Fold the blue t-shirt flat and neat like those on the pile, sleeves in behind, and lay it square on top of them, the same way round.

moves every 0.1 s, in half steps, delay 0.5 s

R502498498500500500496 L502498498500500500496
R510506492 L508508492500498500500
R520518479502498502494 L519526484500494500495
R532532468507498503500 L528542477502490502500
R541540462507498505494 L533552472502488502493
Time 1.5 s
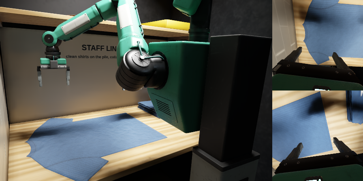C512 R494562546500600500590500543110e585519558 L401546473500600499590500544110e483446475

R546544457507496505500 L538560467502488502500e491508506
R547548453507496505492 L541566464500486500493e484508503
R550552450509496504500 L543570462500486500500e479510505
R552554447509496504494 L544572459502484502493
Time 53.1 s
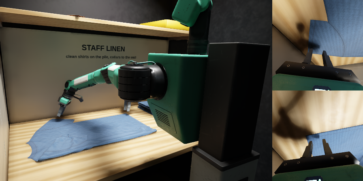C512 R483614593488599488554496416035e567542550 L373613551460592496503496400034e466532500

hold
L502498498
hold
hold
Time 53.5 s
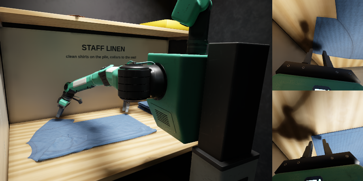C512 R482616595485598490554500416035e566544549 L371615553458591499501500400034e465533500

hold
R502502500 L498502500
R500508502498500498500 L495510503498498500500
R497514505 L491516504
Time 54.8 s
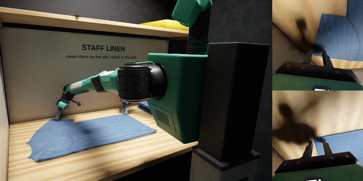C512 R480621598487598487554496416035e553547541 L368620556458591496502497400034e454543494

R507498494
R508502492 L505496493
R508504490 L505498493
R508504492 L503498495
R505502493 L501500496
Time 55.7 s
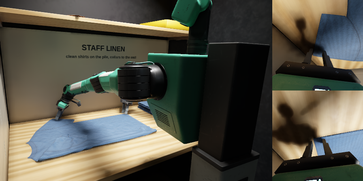C512 R480622597487598488554497416035e554547541 L368620556458591496502497400034e454543494

L501500496
L503500493
L505498495
hold
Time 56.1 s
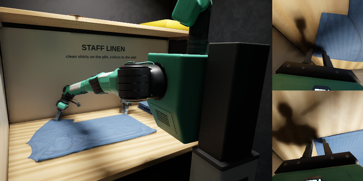C512 R480622597487598488554497416034e553548540 L367622555458591496503497400034e452544493

L503498495
hold
hold
hold
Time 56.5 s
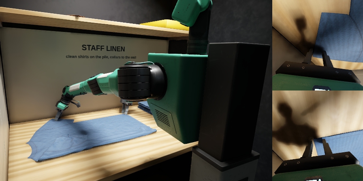C512 R480622597487598487554496416035e552548540 L367622555458591496502497400034e451545492

L503500495
hold
hold
R507504492500500500497 L503502495500500502496
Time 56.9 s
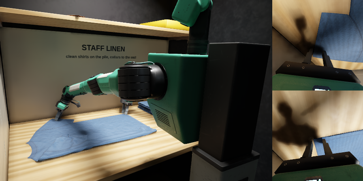C512 R480622597487598487554496416034e552548540 L367622555458591496503497400034e451545492

R508504492 L505502493
R508502492500500500495 L504500491500500500492
R508502490 L504502491
R508504490502500500496 L502502491500500500496
R508504490 L504502491
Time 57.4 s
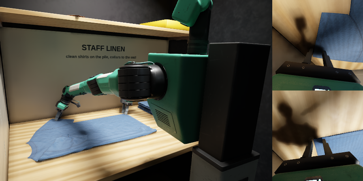C512 R480622597487598487554496416034e552548540 L367622555458591496503497400034e451545492

R508502492500500500496 L502502491502500500496
R508502492 L502502491
R507504492500500502496 L504502491500500500496
R507504492 L504502491
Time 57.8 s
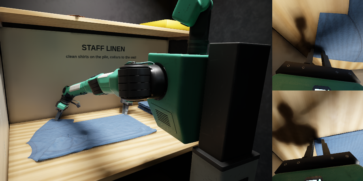C512 R480622597487598487554496416026e555548541 L367622555458591496503497400026e452545493

R508504492500500500493 L504502489500500500493
R510502490500500500493 L501502487500500500493
R508504490500500500500 L502504489500500500495
hold
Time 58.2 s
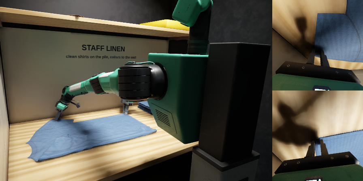C512 R481622595488598488554496416014e560547545 L367622554458591496503497400014e454543494

hold
R503502497 L503502495
hold
hold
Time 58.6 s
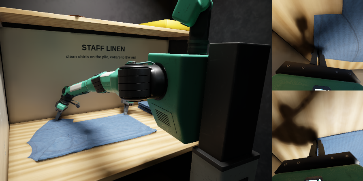C512 R482622594487598488554497416005e563547547 L367622552458590496503497400002e456542495

R506494490502500500500 L512482481502498498500
R511486485504500499500 L521462467505496495500
R515480482506502501500 L528452461507494496500
R516478482507502503500 L530456459505494497500
R515484482506500501500 L528458459503494495500
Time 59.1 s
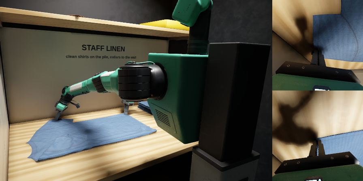C512 R482622594487598488554497416005e563547547 L367622552457590496503497400002e456542495

R511488483506500499500 L526458459505494495500
R509488484506500501500 L524458460505494495500
R511484483506502501500 L526458459505494495500
R513484483506502501500 L526456461505492497500
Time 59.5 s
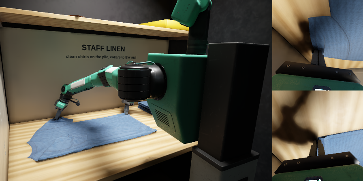C512 R484620591487599491554499416005e572544552 L371616546460592498506500400002e468529501

R511484483 L525458464505494497500
R508490490502500500500 L517474476
R503494495502500500500 L506490490500498498500
hold
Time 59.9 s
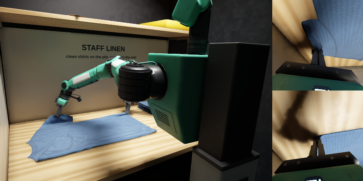C512 R486618589487599495554503416005e576543554 L375609538463593499509503400002e473520502

hold
L502498498
hold
L503496497
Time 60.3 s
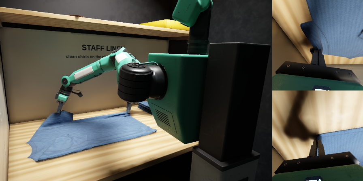C512 R488615586487599499553506415005e581540555 L380601531465594501513506401002e479511503

hold
L502498498
hold
hold
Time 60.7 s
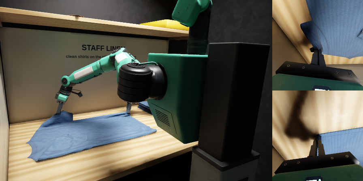C512 R487615586487599499553506415005e581540556 L380601532465594500514505401002e479511503

hold
R505490493502500502500 L511478483504498499500
R508484488504500501500 L520460469505494497500e511456493
R511478483506500501500 L526450461505494497500e517450492
R510482481506500501500 L526454461505494497500
R511484483506500499500 L526458459505492497500
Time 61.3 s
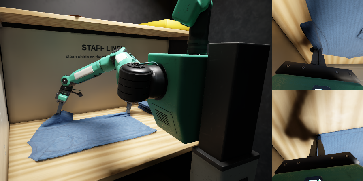C512 R488615586487599499553506415005e581540555 L380601531465594500514505401002e479511503

R511484485506500499500 L524458460505492495500
R511484483506500501500 L526458461505494495500
R513484483508502500500 L526460459507494496500
R514488480513502503500 L531476454513490495500
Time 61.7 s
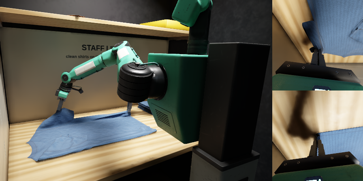C512 R489612583486599503553510416005e584537557 L384592525467594503518509402002e483500501

R515492476518500506500 L532494452517486494500
R514500479518500508500 L527512455515486495500
R509504486516502507500 L521522465514490497500e485478489
R508508488512502506500 L518528469512492499500e481482490
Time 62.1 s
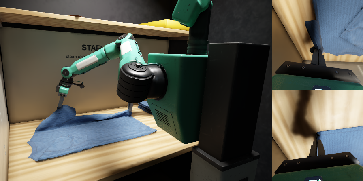C512 R491609580487599508552514416005e588534558 L389584516469595505523513404002e488490498

R506506488512500506500 L520528469512492499500e481484490
R508506488512500506500 L520526469512492499500e479486490
R508504488514500507500 L520524469514490499500
R508506488514500507500 L520526469514490499500
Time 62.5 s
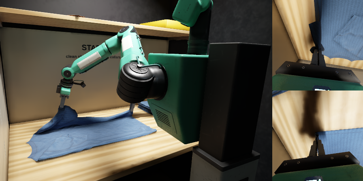C512 R494609576482596520551527418005e593532559 L395586508471595513532523408002e488483495

R508506488512500506495 L520526469512492499500
R508506488512502506500 L520528469512492499500
R508506488512502506500 L520528469513492501500
R508508488513500505500 L520526469513492501500
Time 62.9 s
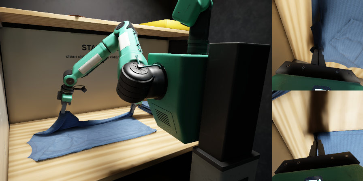C512 R495610575478594527549534420005e595532560 L398591502471594519536529412002e485479493

R508506488514500507500 L520526469513490501500
R508506488514500507500e504506501 L520526469515490501500e495530513
R508506488512500508500 L520526469513490501500
R508506488512500506500 L520526469513490501500
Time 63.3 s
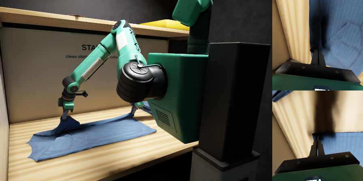C512 R496612572474589536547545424004e598533560 L403598495470591527543538418002e482479493

R508506490513500505500 L520526469513490501500
R508506490513500505500 L520526469513492503500
R508506488514500507500 L520528469513492503500
R507506486512500508500 L520528469513490503500e489542513
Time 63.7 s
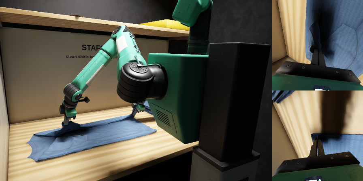C512 R498613570470585544545553428004e599534560 L406603490467589532547545424002e482484495

R508506488512500506500 L518526469513490503500
R506504490512500506500 L514520472511492502500
R504504491509500504500 L514514479509494502500
R506504490507500505500 L513512483507494503500
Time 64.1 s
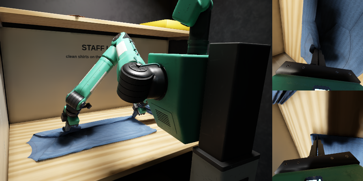C512 R499615568467579551542561433004e601536560 L410609484463585538551552432002e482492498

R505504493505500505500 L511510485507496503500
R503502495 L506506488
hold
R502498498 L500500498500498500500
